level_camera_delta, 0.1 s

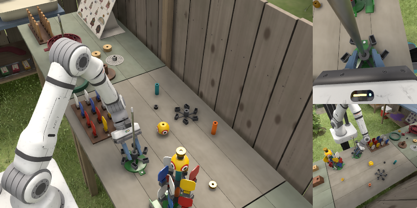R -80 1027 796, 35 76 -54, -84 0 -54, 38. Base. Camera 1939, 1 68 73, 100 -1 0

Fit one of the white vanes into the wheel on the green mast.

R495489508 B500500500
